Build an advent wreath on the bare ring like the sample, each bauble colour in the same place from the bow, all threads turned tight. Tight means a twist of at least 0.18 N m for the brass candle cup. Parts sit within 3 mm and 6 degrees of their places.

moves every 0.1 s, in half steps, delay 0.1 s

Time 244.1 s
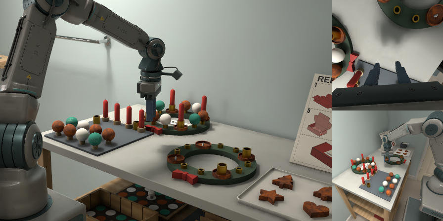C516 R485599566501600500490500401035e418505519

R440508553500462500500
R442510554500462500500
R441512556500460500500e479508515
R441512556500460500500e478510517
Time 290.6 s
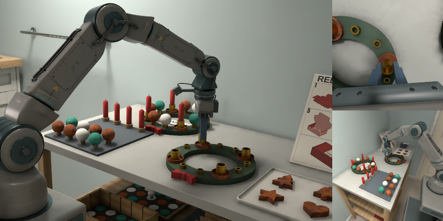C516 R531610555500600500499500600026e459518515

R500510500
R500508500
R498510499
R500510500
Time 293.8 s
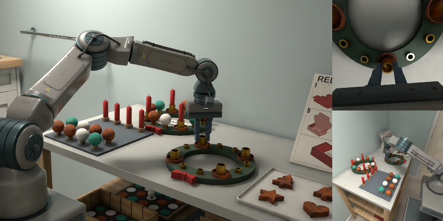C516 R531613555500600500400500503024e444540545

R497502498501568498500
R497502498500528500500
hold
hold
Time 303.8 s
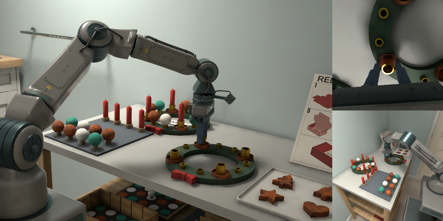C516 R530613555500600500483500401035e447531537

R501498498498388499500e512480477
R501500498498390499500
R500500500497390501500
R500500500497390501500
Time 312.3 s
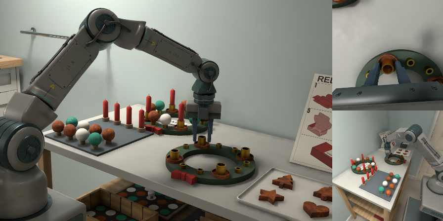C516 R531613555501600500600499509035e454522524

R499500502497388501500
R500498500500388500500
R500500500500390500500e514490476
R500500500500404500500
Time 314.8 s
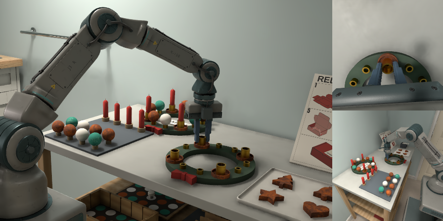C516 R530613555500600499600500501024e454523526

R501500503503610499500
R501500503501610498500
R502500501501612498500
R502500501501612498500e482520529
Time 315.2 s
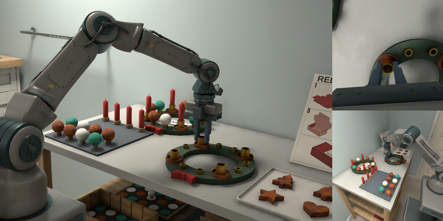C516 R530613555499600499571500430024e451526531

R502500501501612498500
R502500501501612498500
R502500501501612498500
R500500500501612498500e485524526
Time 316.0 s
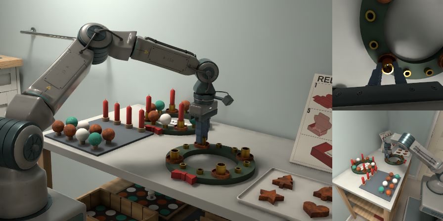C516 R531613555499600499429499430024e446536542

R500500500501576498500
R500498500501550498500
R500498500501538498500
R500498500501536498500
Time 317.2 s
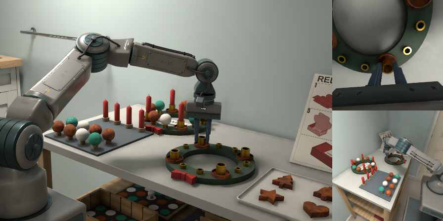C516 R531613555499600500403499522024e444541546

hold
R500500500500490500500
hold
hold
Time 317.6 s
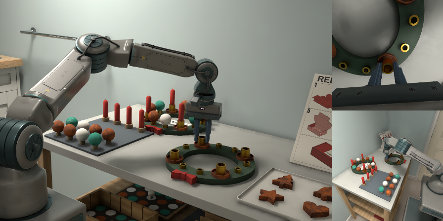C516 R531613555500600500404500527024e444541546

hold
hold
R500500500500506500500
R500500500500514500500
hold
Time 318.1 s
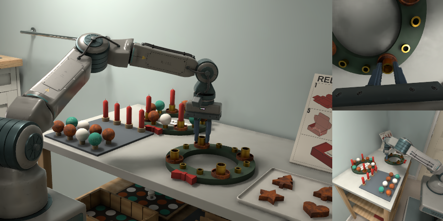C516 R531613555500600500405500530024e444541546

R500500500500508500500
hold
hold
R500500500500500500512
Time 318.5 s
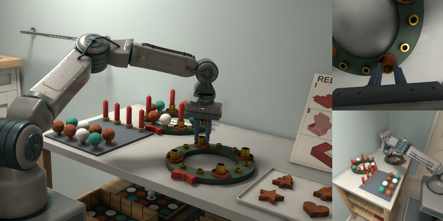C516 R531613555500600500405500532024e444542546

R500498500500498500500
R500484500
R496470500500498500500
R484462500497490501500
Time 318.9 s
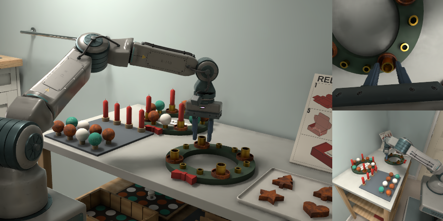C516 R531610555500600500405500531036e444540545

R468462499495478501515
R458468500495470501500e460478501
R453478500493464500500
R452486502493462500500
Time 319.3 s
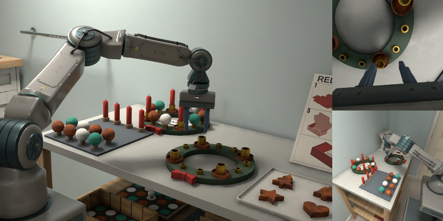C516 R523604555499600496401500512051e436535545

R452488502493462500500
R451490501493462500500
R451492501491462499500
R450492502491462499500
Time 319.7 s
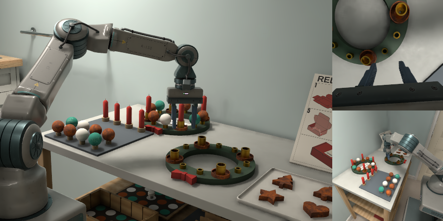C516 R513602555501600491401500485051e426530544

R452492502491462499500
R452494502492462498500
R452496502492462498500e444482492
R451496503493462496500e443482489
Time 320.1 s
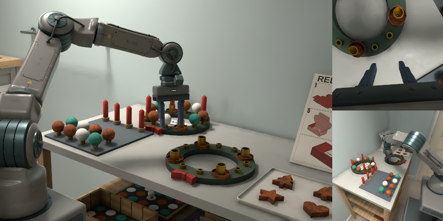C516 R503601556506599487409500458051e415525542

R451498503493462496500e445480486
R451498503493462496500e447478480
R451498503493462496500e448478478
R453500504495462497500e449480476
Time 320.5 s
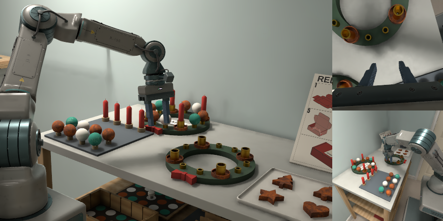C516 R493600556513598485424500435051e404521539

R454500503495462497500
R453500504494462494500
R451498503495462492500
R450500505497462493500
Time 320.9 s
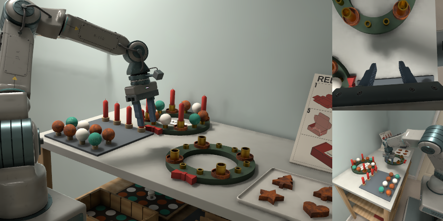C516 R483600557521597486444500417051e393517532

R453500504496462495500
R453500504496460495500
R452498506497462493500
R452498506498462492500
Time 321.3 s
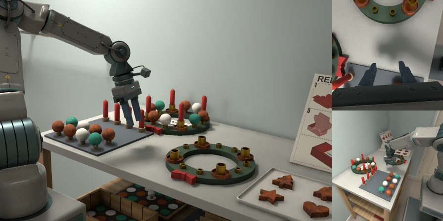C516 R473600558528596491469500405051e385511523

R452500506498462492500
R451500508500462493500
R451500508500462493500
R451500508500462493500
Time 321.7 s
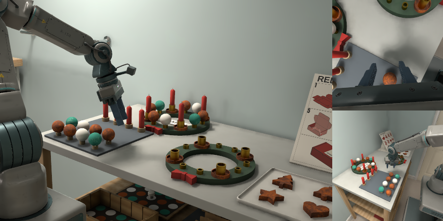C516 R463600560535594499496500400051e379507513

R454504507500464493500
R462512505500472496500
R472518504499482497500
R485514502501490498500
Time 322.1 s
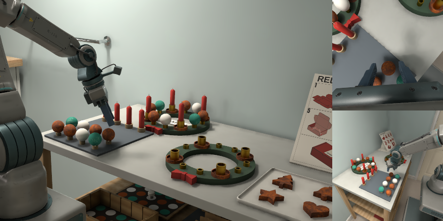C516 R455602561538592506517500401051e376504506

hold
R501500498500500500500
hold
R502502501
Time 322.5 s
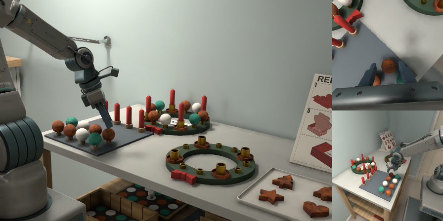C516 R454603561539592507519500402051e376504505

R505512499
R508524498499502502500
R507534500
R503538499
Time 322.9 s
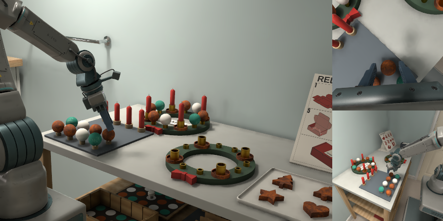C516 R456607561538592506518500402051e377505508

R501542498
R498540499
R500528500
R500516500
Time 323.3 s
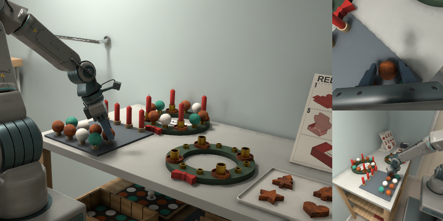C516 R456615560538592506518499402051e379507513

hold
R500502500
hold
R500500500500500500496
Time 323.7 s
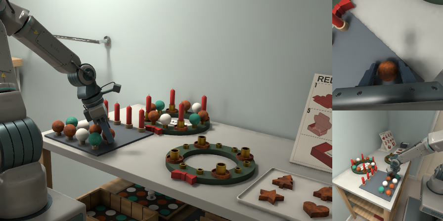C516 R456615560538592506518500402051e379507513

hold
R500500500500500500496
hold
R500498500500500500496
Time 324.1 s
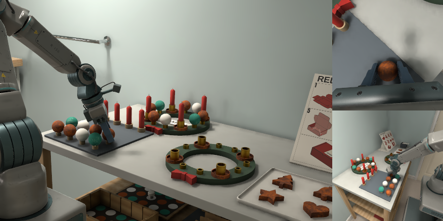C516 R456616560538592506518499402043e379507513

hold
R500500500500500500496
hold
R500500500500500500496
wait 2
R500484500
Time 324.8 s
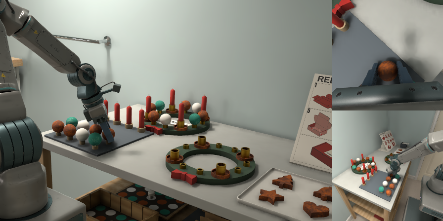C516 R456615560538592506518499402041e379507513

R501466498e487494483
R501452498e485492475
R507450497e493488473
R537456485500496500500
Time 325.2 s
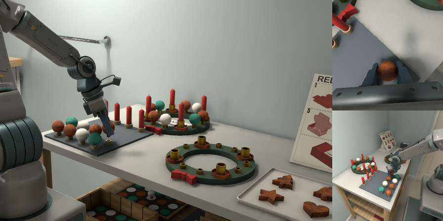C516 R456607560538592506518500402041e377505509

R574470470500492500500
R598486461500490500500
R604494460501488498500
R603498457499488497500
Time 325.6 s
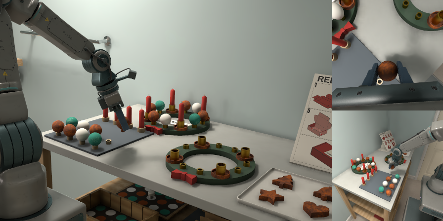C516 R473603553537592509524500403041e392499506

R604498455501488498500
R605500458500490500500
R605498458500490500500
R605498458499488497500
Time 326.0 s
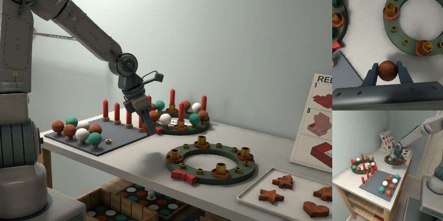C516 R495603545536592512532500405041e410497505

R603498457501488498500
R604498455500490500500
R604500455500490500500e576514506
R604500455501490498500
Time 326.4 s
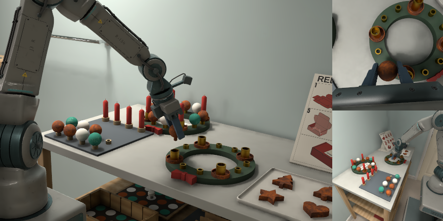C516 R516603536535592515540500408041e426498505

R603502457501488498500
R604502455498488499500
R604504455498490499500
R603504457500490500500
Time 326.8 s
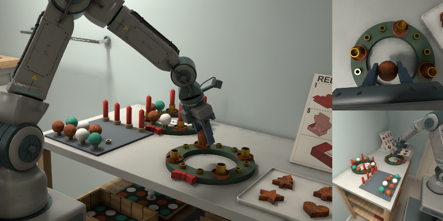C516 R537604528534592518547500412041e443503505

R602504459501488498500
R594506461501490498500
R582508465501492498500
R559516475500494500500e551532500
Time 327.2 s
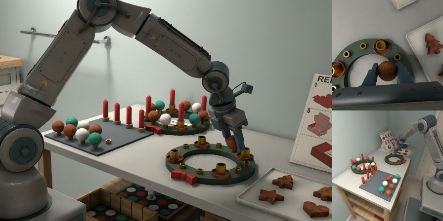C516 R556605520533592521553500415041e459510503

R537522485
R515516495
hold
hold
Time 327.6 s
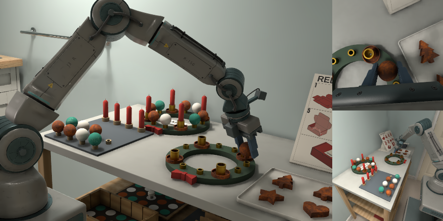C516 R561608518533592521555500416041e463514503

hold
hold
R502502501
R504506505
R505508508
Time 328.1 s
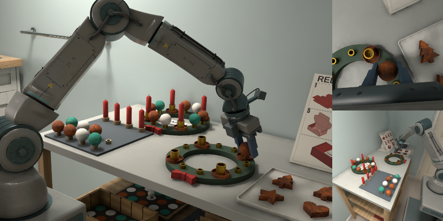C516 R561608518533592521555500416041e464514504

R503508507
R502506504
R502508501
R500510500
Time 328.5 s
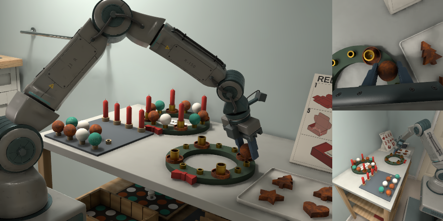C516 R562610519533592521554500416041e465515504

R498510499
R500510500
R500512500500498500500
R500512500
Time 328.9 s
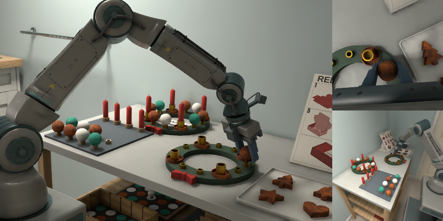C516 R562612519533592521555500416041e465516504

R498508499
R498504499
hold
hold
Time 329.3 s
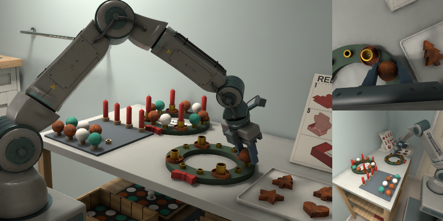C516 R562613519533592522555500417041e466516504

R500502500500500500510
hold
hold
R500498500
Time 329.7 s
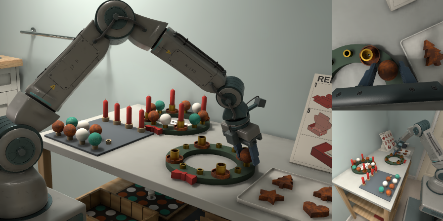C516 R562614519533592522555500417051e466516504

R500496500
R500484500
R498468499
R490438501
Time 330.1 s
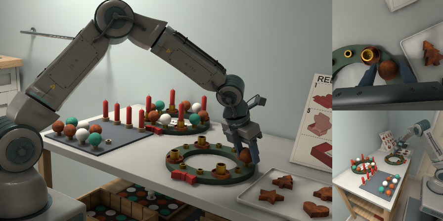C516 R562611519533592522555500417051e465515504

R478418505500502500500
R451416515500506500500
R425432520500510500500
R403458526500512500500
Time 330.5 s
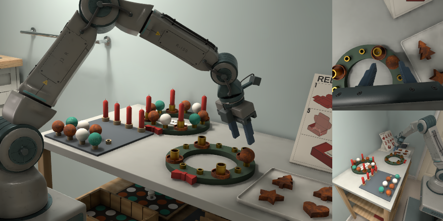C516 R553595521534592520552500415051e452506502

R392480528500514500500
R389496529499514502500e409464492
R388500531499512502500e412470487
R388502531501512503500e417472478
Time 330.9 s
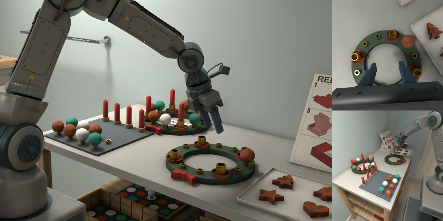C516 R530592527535592517544500410051e433498500

R389500529502512501500
R389500529500514500500
R387502533499514502500
R386504534501512503500e458480435
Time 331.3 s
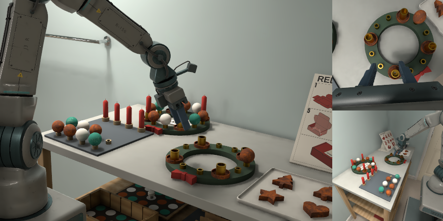C516 R507592533537592513535500406051e418493492

R387504533502512501500e478482419
R386504530502514501500
R385508531499514502500
R388512531499514502500
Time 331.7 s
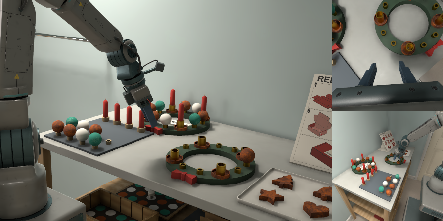C516 R484594539538592510527500404051e416490477

R389514529500514500500
R387516528500514500500
R389520529501514503500
R397522527501512503500
